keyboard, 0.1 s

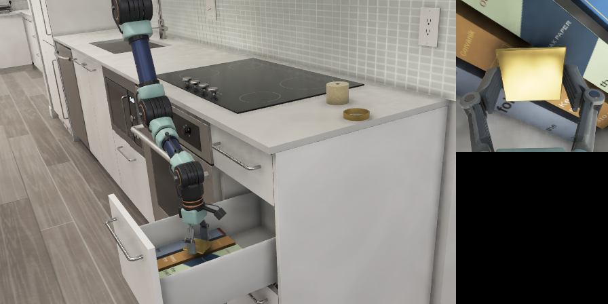R -149 791 1292, 2 100 -1, -44 0 -90, 69. Base. Camera 1347, -3 36 93, 100 7 0

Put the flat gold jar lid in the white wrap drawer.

> f6 w1 x13
